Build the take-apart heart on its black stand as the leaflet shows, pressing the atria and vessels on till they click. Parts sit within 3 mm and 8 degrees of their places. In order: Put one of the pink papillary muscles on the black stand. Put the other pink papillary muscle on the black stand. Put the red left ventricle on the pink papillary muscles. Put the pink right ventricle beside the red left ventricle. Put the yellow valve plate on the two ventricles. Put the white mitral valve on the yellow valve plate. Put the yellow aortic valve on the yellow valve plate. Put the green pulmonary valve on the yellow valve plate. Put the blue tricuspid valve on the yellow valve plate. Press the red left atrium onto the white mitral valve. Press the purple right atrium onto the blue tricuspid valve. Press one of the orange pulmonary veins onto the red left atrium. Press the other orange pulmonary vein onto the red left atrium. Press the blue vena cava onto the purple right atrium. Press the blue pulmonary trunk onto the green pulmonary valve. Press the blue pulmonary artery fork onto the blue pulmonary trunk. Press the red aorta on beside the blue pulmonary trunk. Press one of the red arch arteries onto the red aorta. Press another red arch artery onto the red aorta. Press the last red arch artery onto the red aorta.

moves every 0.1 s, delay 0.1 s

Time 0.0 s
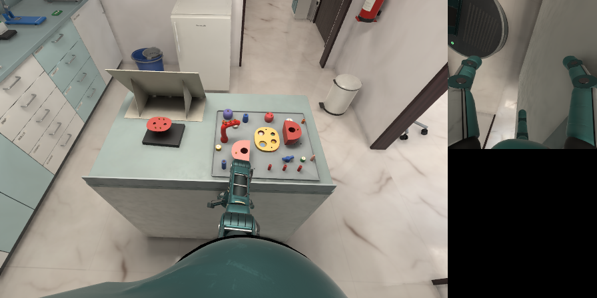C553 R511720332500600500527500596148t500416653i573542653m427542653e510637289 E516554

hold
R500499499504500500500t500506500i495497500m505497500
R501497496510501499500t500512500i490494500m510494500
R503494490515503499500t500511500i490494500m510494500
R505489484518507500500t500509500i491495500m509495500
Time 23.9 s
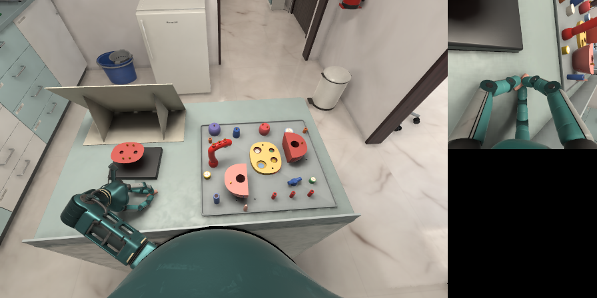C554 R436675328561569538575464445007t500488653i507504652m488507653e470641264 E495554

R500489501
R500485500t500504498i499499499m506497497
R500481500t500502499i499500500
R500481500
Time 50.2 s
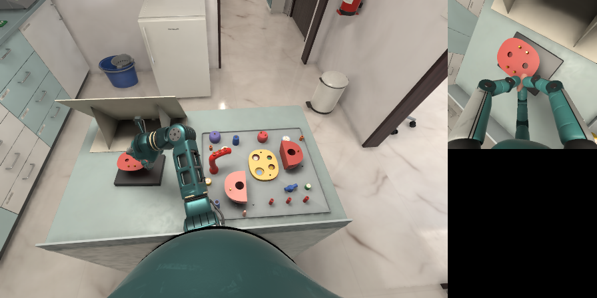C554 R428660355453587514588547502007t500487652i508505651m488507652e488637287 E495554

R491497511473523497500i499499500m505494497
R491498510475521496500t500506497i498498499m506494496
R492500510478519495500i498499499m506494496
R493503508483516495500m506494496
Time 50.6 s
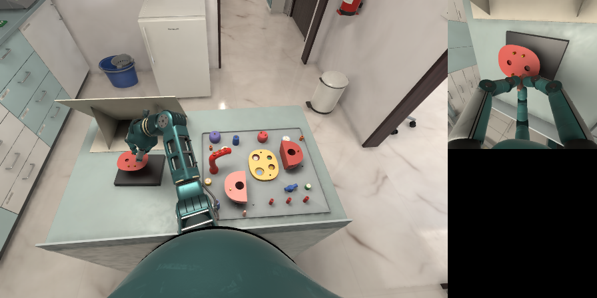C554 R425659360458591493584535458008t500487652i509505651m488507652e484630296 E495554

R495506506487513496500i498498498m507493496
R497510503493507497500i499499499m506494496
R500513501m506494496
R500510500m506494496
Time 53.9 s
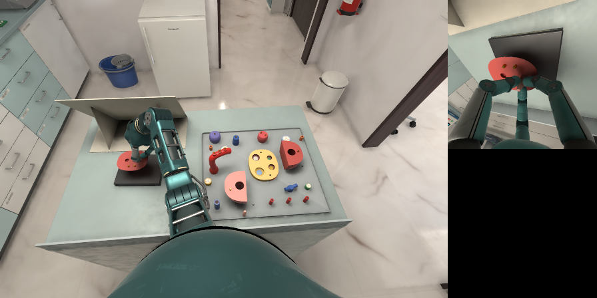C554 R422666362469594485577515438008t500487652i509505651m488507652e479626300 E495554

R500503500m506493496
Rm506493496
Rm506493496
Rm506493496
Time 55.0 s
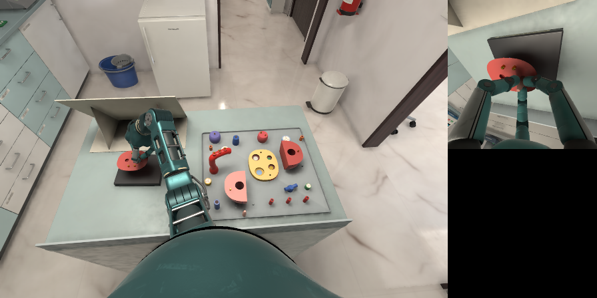C554 R422667362469594485577515438011t500486652i509505651m486508652e479626299 E495554

Rt500495500i506504500m495503500
Ri506504501m496502500
Rt500496500i505503501
Ri503502501
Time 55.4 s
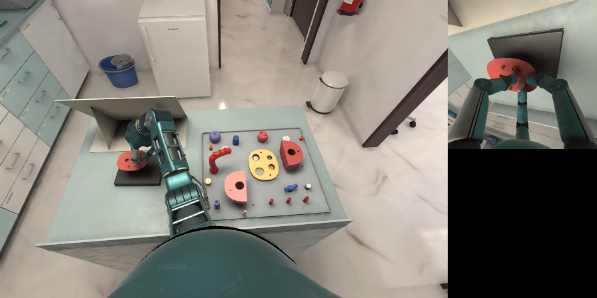C554 R422668362469594485577515438021t500481652i515509652m482510652e479626299 E495554

hold
hold
R500493500
R500484500
R500476497
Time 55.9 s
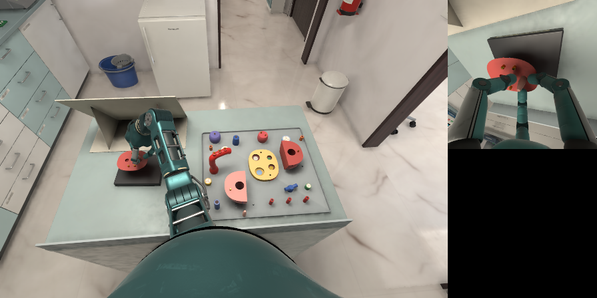C554 R422667362469594485577515438024t500479652i517510652m482510652e479626299 E495554

R501474492
R501480486
R501489482
R500496487
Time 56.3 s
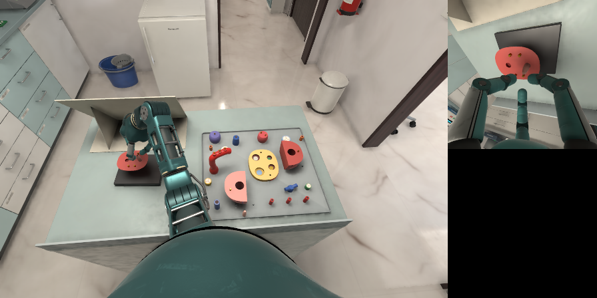C554 R423657359469594485577516438024t500479652i517510652m482510652e478627299 E495554

R500499495
hold
hold
hold
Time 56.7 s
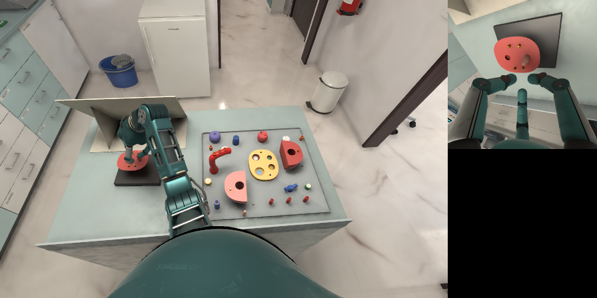C554 R423656356469594485577516438024t500479652i517510652m482510652e479628297 E495554

hold
R500498500
R500492500e500492500
R500484500e500483500
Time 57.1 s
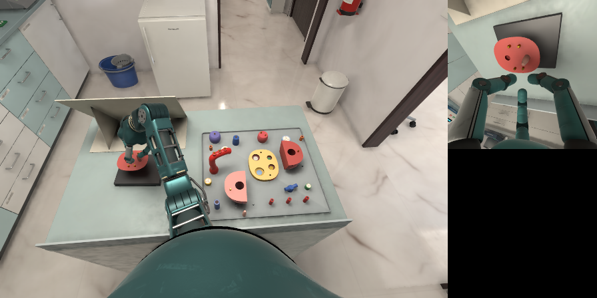C554 R423656356469594485577515438024t500479652i517510652m482510652e479628297 E495554

R500477500e500477500
R500473499e500476501
R500472500e500476501
R500476500e500477501
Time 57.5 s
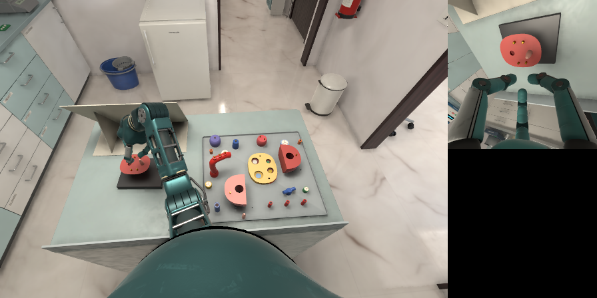C554 R423655356469594485577515438024t500479652i517510652m482510652e478628297 E495554

R500478500e500478500
R500479500e500479500
R500481500e500480500
R501487500e501482498
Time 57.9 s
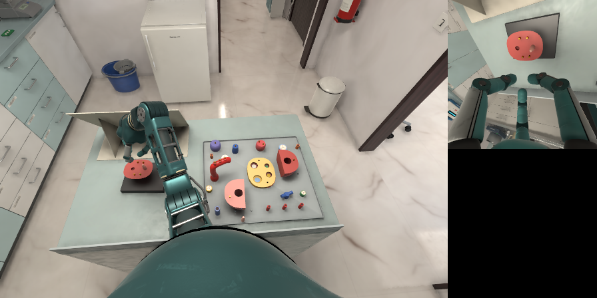C554 R423654356469594485577515438024t500479652i517510652m482510652e478628297 E495554

hold
hold
hold
hold
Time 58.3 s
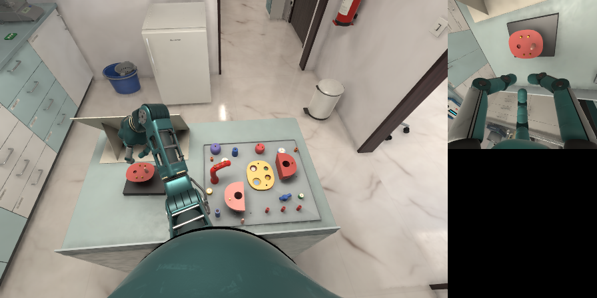C554 R423656356469594485577515438024t500479652i517510652m482510652e479628297 E495554

hold
R507499501t500502500i499499500m502499500
R515499501500499499500t500504499i495497498m505497498
R525500502500498498500t500501500i499499500m502499500
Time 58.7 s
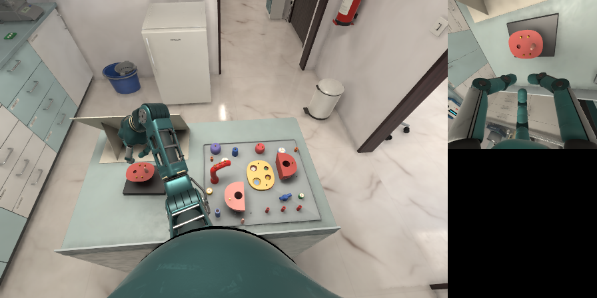C554 R424656356469594485577515438024t500480652i517510652m482510652e479628297 E495554

R533502502501497497500t500503499i495497498m505497498
R542505501501496496500t500507497i490494495m510494495
R550507500501495495500t500501500i499499500m501499500
R556509497501495495500t500497501i505503502m496503502
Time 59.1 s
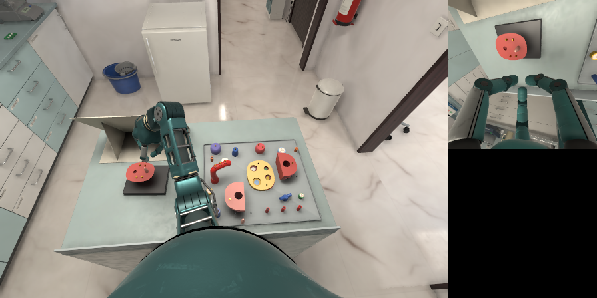C554 R437657356473595485580513442011t500484651i511506650m488507650e485630297 E495554

R560511494501495494500t500495503
R561512491501494494500
R560513487501494493500
R559515484501494493500
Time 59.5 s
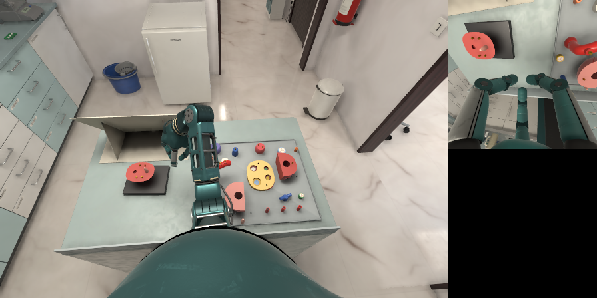C554 R462661354482597485585508448019t500481653i515509652m485509652e495634294 E495554

R557516481502494493500
R556518478502493493500
R555520475502493492500
R553522473502494492500
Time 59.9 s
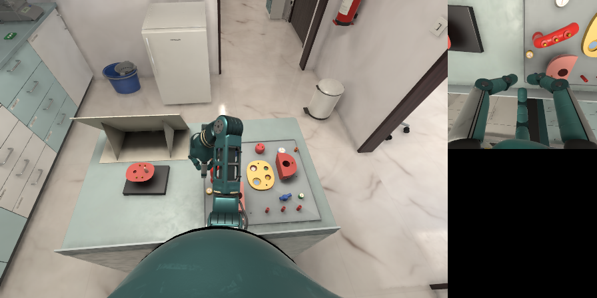C554 R486668347492599487590501456020t500481653i516509652m484509652e503639286 E495554

R550525470503494491500
R545527467502493491500
R541530465501493491500
R532531464499494492500
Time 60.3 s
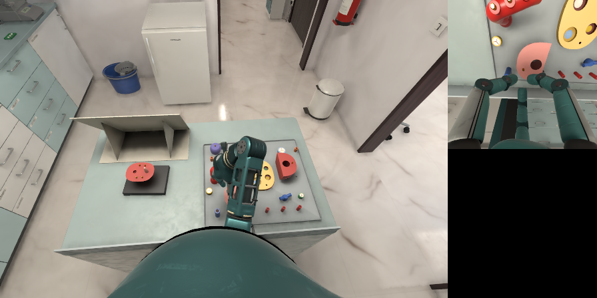C554 R508679335505600491593492464020t500481653i516509652m484509652e507644273 E495554

R523531464497495494500
R514528469495497496500
R508526474495498498500
R503522483496499499500
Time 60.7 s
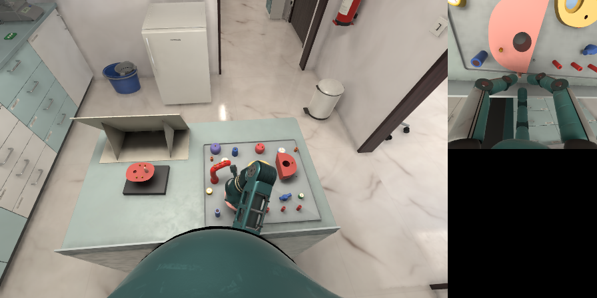C554 R519691320514598489595484472020t500481653i516509652m484509652e506647261 E495554

R501518491
R500510497
R500503499499500500500
hold
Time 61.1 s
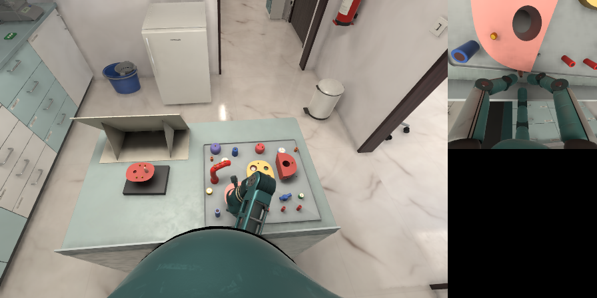C554 R520699315514598485595482473020t500481653i516509652m484509652e505648257 E495554

hold
R500506500
R500512501
R500516501
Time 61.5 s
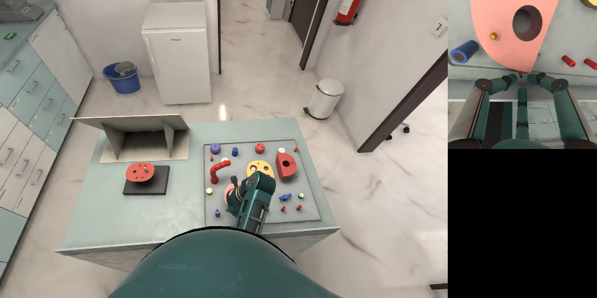C554 R520699315514598485595482473020t500481653i516509652m484509652e505648258 E495554

R499517501501501499500
R499515500
R499512500
R500507500
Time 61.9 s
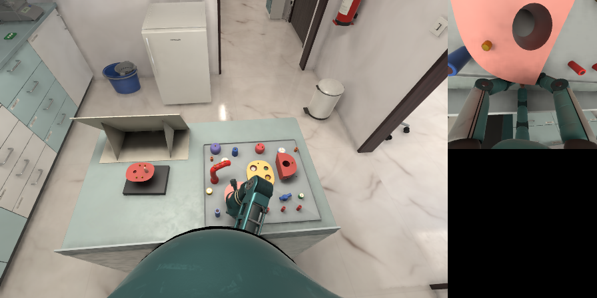C554 R520706315515598485594481472020t500481653i516509652m484509652e505648257 E495554

hold
hold
Rt500504499i499499500m502499500
Rt500506499i497498500m503498500
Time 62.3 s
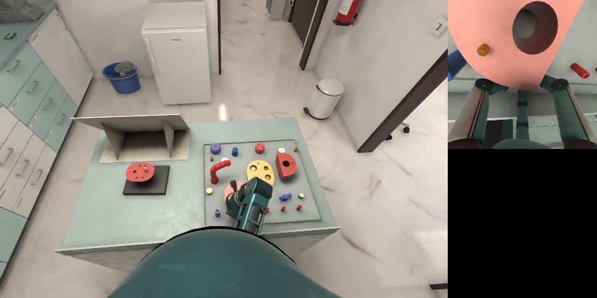C554 R520708315515598485594481472020t500481653i516509652m484509652e505648257 E495554

Rt500506500
Rt500504500i496498500m504498500
Rt500504500i496498500m504498500
Rt500501500i500500501m501500500
Rt500506497i493496496m507496496
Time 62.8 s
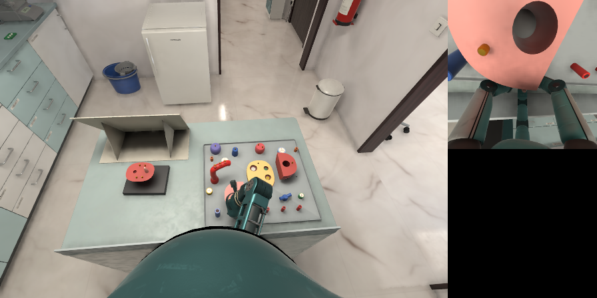C554 R520708315515598485594481472011t500488653i513507653m488507653e505648257 E495554

Rt500511494i486492491m514492491
Rt500515491i481489487m518489487
Rt500514492i483490489m517490489
hold
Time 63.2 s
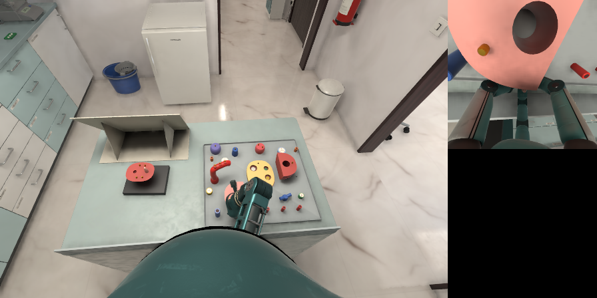C554 R520708315515598485594481472008t500489652i512507652m489506651e505648257 E495554

Ri483490489
hold
R500499500
R500495500
R500491500
R500488500
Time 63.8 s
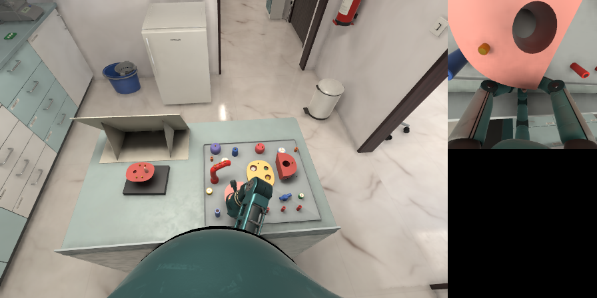C554 R520707315515598485594481472008t500490652i512507652m489506651e505648257 E495554

R500487500
R500491500
R500496500
hold
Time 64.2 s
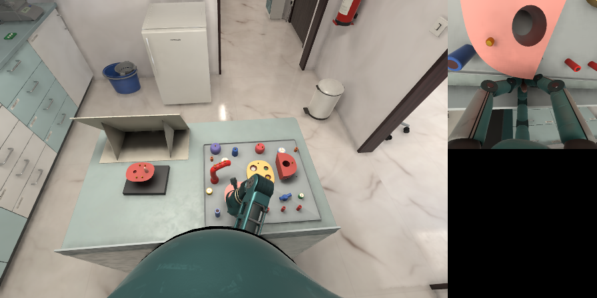C554 R520702315515598486594481472008t500490652i512507652m489506651e505648257 E495554

hold
R499492501
R498482503501500500500
R496473507504499499500
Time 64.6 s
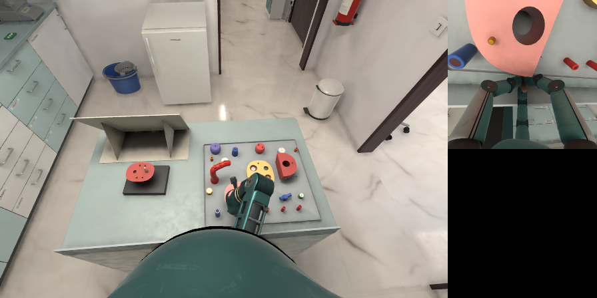C554 R519700315515598486594481472008t500490652i512507652m489506651e505648257 E495554

R493467511507498499500
R487462519510498499500
R481459528511498499500
R474460535510497500500
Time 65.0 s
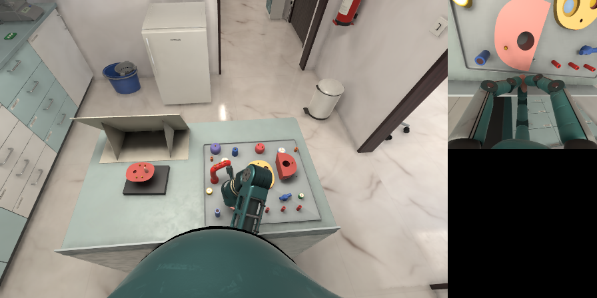C554 R515686322517599497595483473008t500490652i512507652m489506651e505648259 E495554

R468463539507497501500
R461467541504497502500
R457470540501497503500
R453473537499498503500
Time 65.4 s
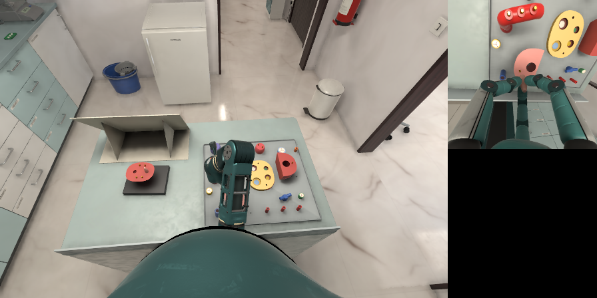C554 R503672336516598507596486475008t500490652i512507652m489506651e504645271 E495554

R450475534498498502500
R446478531497498502500
R444480528496498502500
R441481525495498501500
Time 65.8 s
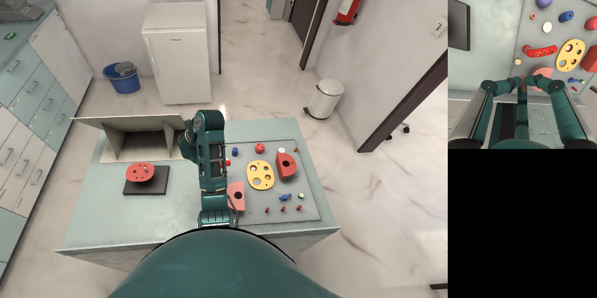C554 R479661352513599503597488479008t500490652i512507652m489506651e497637289 E495554

R439482522495498500500
R438484517495498500500
R437486513496498500500
R436487509497498499500
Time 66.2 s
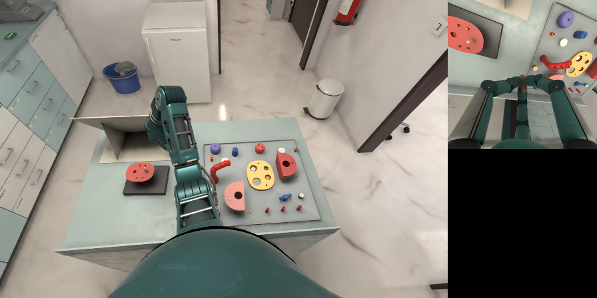C554 R454654360513599495597486482008t500490652i512507652m489506651e484625303 E495554

R436487506498498499500
R438489502499498500500
R441491499500498501500
R447493497501498501500
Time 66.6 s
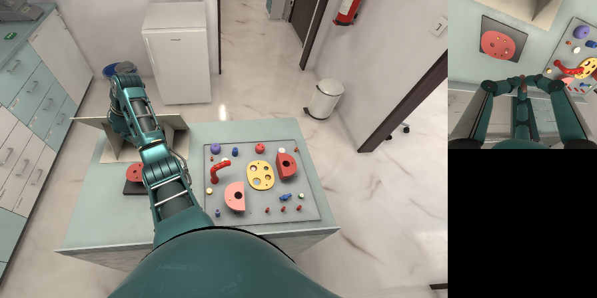C554 R427649362515598492598484486008t500490652i512507652m489506651e468611309 E495554

R455495496t500513493i482490488m516491490
R466498496501499500500
R476499497
R487500498501499501500
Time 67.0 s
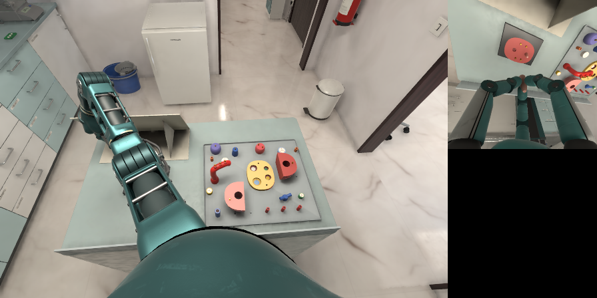C554 R410647361516598493598483488008t500490652i512507651m489506651e457599310 E495554

hold
hold
hold
hold
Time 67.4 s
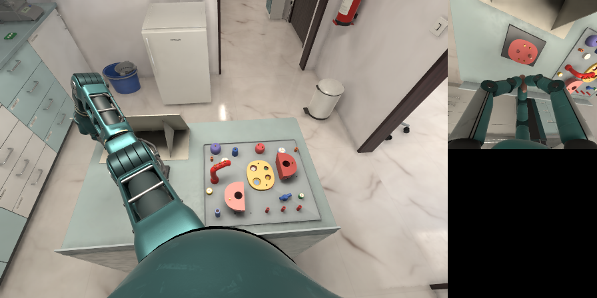C554 R408647360515599494598484488008t500490652i512507651m489506651e455598309 E495554

hold
R500503500e500502500
R500509500e500508500
R500517500e500516500
R500523500e500521500
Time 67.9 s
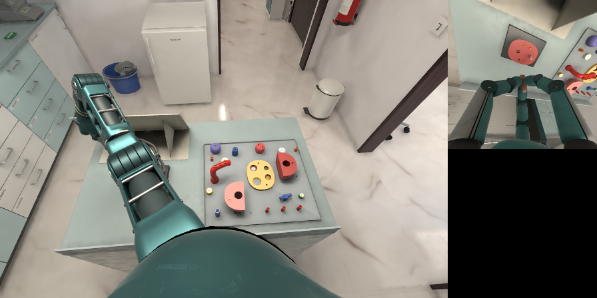C554 R408648360515599494598484488008t500490652i512507651m489506651e455598309 E495554

R500526500e500522500
R500523500e500521500
R500520500e500520500
R500518500e500520500
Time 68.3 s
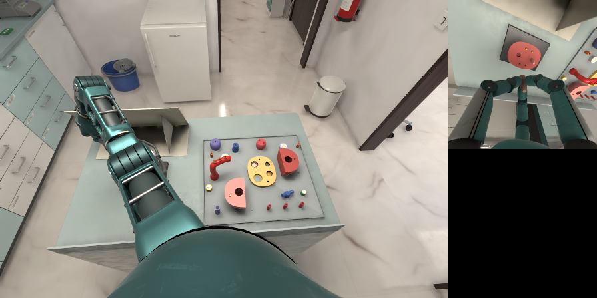C554 R408649360515599493598484488008t500490652i512507651m489506651e455598309 E495554

R500519500e500520500
R500520500e500520500
R500519500e500520500
R500521500e500521500
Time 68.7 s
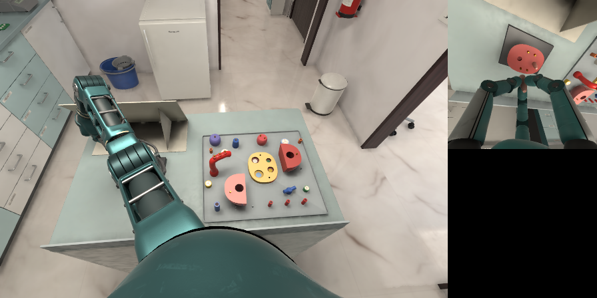C554 R408649360515599494598484488008t500490652i512507651m489506651e455598309 E495554

R500521500e500521500
R500520500e500520500
R500519500e500520500
R500520500e500520500
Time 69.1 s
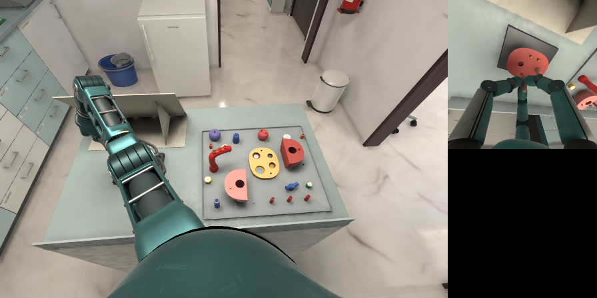C554 R408649360515599494598484488008t500490652i512507651m489506651e455598309 E495554

R500518500e500520500
R500512500e500517501
hold
hold
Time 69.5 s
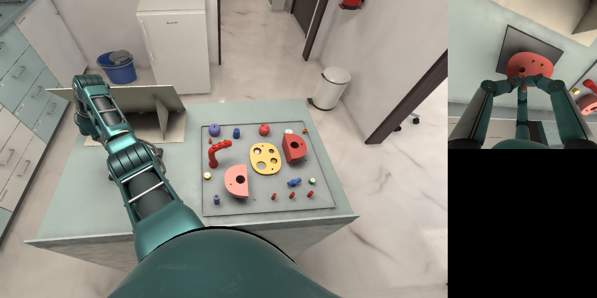C554 R408648360515599494598484488008t500490652i512507651m489506651e455598309 E495554

hold
hold
hold
R501505501
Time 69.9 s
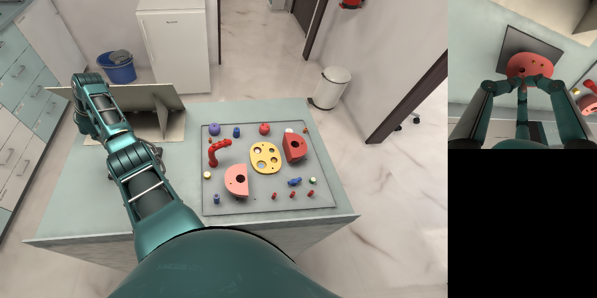C554 R407647360515599494598484488008t500490652i512507651m489506651e455598309 E495554

R501510502
R501511503
R500509503
hold
